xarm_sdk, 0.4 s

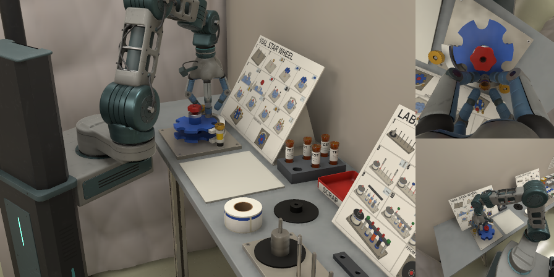R 411 -74 99, 2 1 -100, 72 69 2, 35, tips 0 -27 158, 27 0 158, 0 27 157, -27 0 157. Base. Camera -757 -1177 687, 66 63 -40, 68 -73 -4
arm.set_servo_cartesian([410.9, -74.3, 99.3, 178.9, 0.5, 133.8])
arm.set_gripper_position(184)
arm.move_thumb(0.0, -27.0, 157.7)
arm.move_index(26.6, 0.0, 157.6)
arm.move_middle(0.0, 26.6, 156.9)
arm.move_ring(-27.0, 0.0, 157.2)
base.move(0.0, 0.0, 0.0)

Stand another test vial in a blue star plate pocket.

arm.set_servo_cartesian([413.7, -117.0, 128.0, 177.3, 0.9, 128.5])
arm.set_gripper_position(183)
arm.move_thumb(0.0, -26.9, 157.8)
arm.move_index(26.4, 0.0, 157.8)
arm.move_middle(0.0, 26.7, 157.9)
arm.move_ring(-26.8, 0.0, 157.2)
